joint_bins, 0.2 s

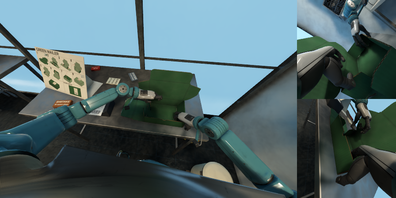R joints 10 36 -37 118 29 -58 -4, 383 -133 30, 13 -3 -99, 67 74 7, 65, tips 15 7 124, 21 87 125, 4 88 125. L joints 39 33 -55 88 98 -36 -73, 480 42 83, 30 -42 -86, -8 89 -46, 29, tips 16 -17 108, 16 -78 108, 7 -43 74. Torso joints 408. Base. Head 11 53. Camera 108 14 596, 59 11 -80, 19 -98 0

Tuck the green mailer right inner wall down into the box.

153 145 111 111 184 144 70 172 128 128 128 128 128 128 128 128 128 128 128 128 128 128 128 128 100 128 128 128 128 128 128 128 128 128 128 128 128 128 128 128
